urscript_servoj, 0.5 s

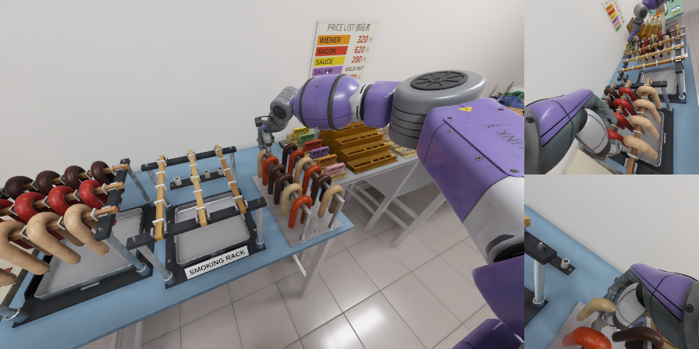R joints 126 39 -113 69 83 -46 36, 686 -252 958, -3 0 -100, 100 1 -3, 19, tips 15 29 124, 24 63 125, 7 63 125, -10 40 66. L joints 129 75 -81 80 112 -81 -37, 508 404 1118, 0 0 -100, -71 71 0, 30, tips 15 -24 125, 24 -69 125, 6 -69 125, -10 -40 66. Torso joints 423. Base. Camera 168 -31 1314, 71 -28 -64, -37 -93 0
servoj([2.1938, 0.6856, -1.9687, 1.1996, 1.4483, -0.8082, 0.6253]) # right
rq_move(204) # right
set_thumb([0.015, 0.029, 0.124]) # right
set_index([0.024, 0.063, 0.125]) # right
set_middle([0.007, 0.063, 0.125]) # right
set_ring([-0.010, 0.040, 0.066]) # right
servoj([2.2454, 1.3050, -1.4206, 1.4019, 1.9625, -1.4133, -0.6426]) # left
rq_move(175) # left
set_thumb([0.015, -0.024, 0.125]) # left
set_index([0.024, -0.069, 0.125]) # left
set_middle([0.006, -0.069, 0.125]) # left
set_ring([-0.010, -0.040, 0.066]) # left
set_torso([0.423])
set_base([0.000, 0.000, 0.0000])

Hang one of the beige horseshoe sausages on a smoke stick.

servoj([2.2674, 0.6880, -1.9818, 1.2104, 1.4983, -0.8535, 0.6021]) # right
rq_move(247) # right
set_thumb([0.016, 0.041, 0.121]) # right
set_index([0.023, 0.060, 0.123]) # right
set_middle([0.006, 0.057, 0.123]) # right
set_ring([-0.010, 0.040, 0.060]) # right
servoj([2.2516, 1.3053, -1.4172, 1.4017, 1.9620, -1.4191, -0.6405]) # left
set_torso([0.421])
set_base([0.000, 0.000, 0.0001])
